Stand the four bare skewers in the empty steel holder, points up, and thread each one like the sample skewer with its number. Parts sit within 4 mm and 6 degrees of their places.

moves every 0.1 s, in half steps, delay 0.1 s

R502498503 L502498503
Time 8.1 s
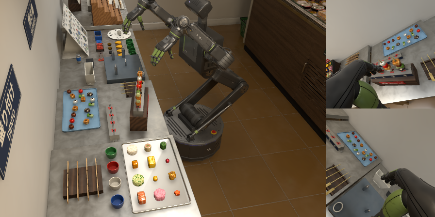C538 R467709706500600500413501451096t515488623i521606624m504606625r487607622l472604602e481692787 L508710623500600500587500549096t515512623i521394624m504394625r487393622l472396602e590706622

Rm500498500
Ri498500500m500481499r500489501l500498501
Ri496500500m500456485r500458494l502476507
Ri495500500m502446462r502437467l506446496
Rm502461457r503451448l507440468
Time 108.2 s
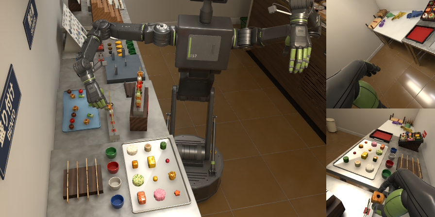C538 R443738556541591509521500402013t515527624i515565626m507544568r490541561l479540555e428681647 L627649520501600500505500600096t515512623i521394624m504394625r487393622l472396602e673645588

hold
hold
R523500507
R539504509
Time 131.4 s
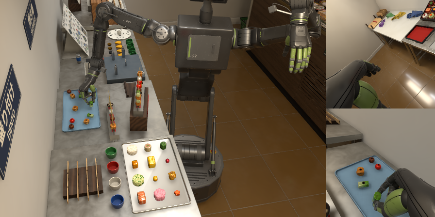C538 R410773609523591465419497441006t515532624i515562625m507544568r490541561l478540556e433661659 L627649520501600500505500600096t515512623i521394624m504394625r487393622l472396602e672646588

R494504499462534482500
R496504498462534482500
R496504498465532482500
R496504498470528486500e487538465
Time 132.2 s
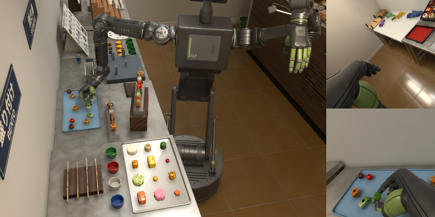C538 R407775607517560422402500479006t515532624i515562625m507544568r490541561l478540556e429675651 L627649520501600500505500600096t515512623i521394624m504394625r487393622l472396602e673646588

hold
hold
R503504501
R503512501
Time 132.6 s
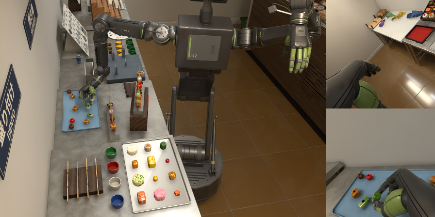C538 R407775607517560422402500479006t517532624i515562625m507544568r490541561l479541555e429675651 L627649520501600500505500600096t515512623i521394624m504394625r487393622l472396602e673646588

R501514502e497518476
R499512503t499504500
R502512506
R500506507501500502500
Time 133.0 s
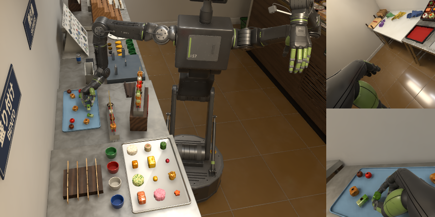C538 R407778607517560422402500479006t516532624i515562625m507544568r490541561l479541555e428678647 L627649520501600500505500600096t515512623i521394624m504394625r487393622l472396602e673646588

R499504510506500501500
R499502510508500502500
R501502509509500504500
R501504509512500504500
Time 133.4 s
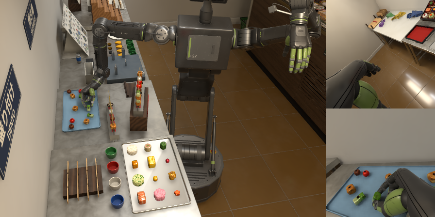C538 R406780609516564425402500479006t515532625i515562625m507544568r490541561l479541555e428678647 L627649520501600500505500600096t515512623i521394624m504394625r487393622l472396602e672646588

R500504507517500504500
R500506507517500504500
R500506504517500504500
R501506502514500503500
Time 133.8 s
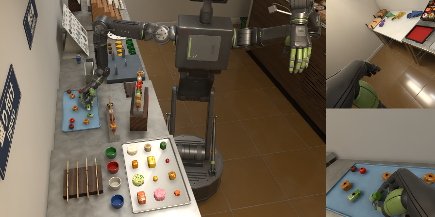C538 R406781611515571431402500479005t516533625i515562625m507544568r490541561l479541555e429676648 L627649520501600500505500600096t515512623i521394624m504394625r487393622l472396602e672646588

R500502500508500502500t500505499i501495499
hold
hold
hold
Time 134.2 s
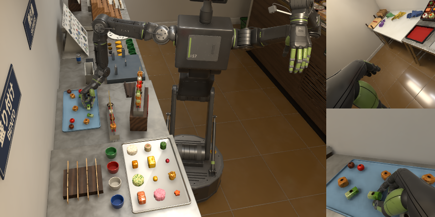C538 R406782611514576436402500479005t516533625i516561626m507544568r490541561l479541555e429674649 L627649520501600500505500600096t515512623i521394624m504394625r487393622l472396602e672646588

hold
hold
R501496502
hold
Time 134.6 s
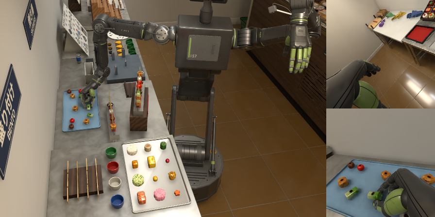C538 R406782611514576436402500479005t516533625i516561626m507544568r490541561l479541555e429674649 L627649520501600500505500600096t515512623i521394624m504394625r487393622l472396602e672646588

hold
hold
R503500501t500502499i500497499
Rt501500500i500499500
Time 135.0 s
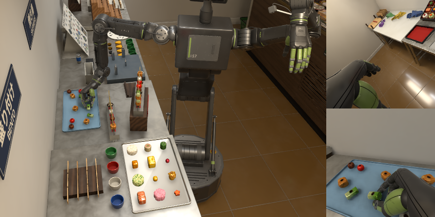C538 R406782611514576436402500479005t515533625i516561626m507544568r490541561l479541555e429674649 L627649520501600500505500600096t515512623i521394624m504394625r487393622l472396602e672646588

Rt500498500i500502500
R501492502t500496500i500505500
R501472502t500489500i500511500m500500502r500500501l500500501
R501454502501494502500t500479500i500521500r500500502l500499502
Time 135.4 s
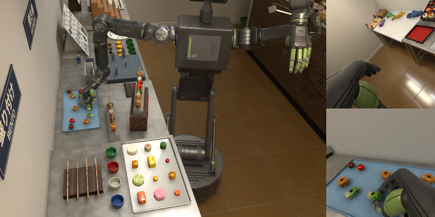C538 R406782611514576436402500479008t516531625i516564626m507544568r490541561l479541555e429674649 L627649520501600500505500600096t515512623i521394624m504394625r487393622l472396602e672646588

R500458500502476503500i500516500m500499503r500499503l500498503
R499472498504456507500m500500504r500499503l501499503
R496484498505448508500t499497499r500500502
R496490498505448508500i499501500r500500502l500500502
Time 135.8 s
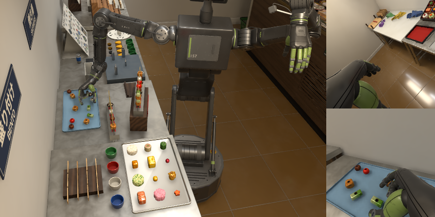C538 R406775611522577440407498463037t516511625i516583626m507543572r490540564l478539558e430667652 L627649520501600500505500600096t515512623i521394624m504394625r487393622l472396602e672646588

R496494498505446508500l500500501
R498492497505446508500r500500501
R499492498505446508500
R501494497505448508500
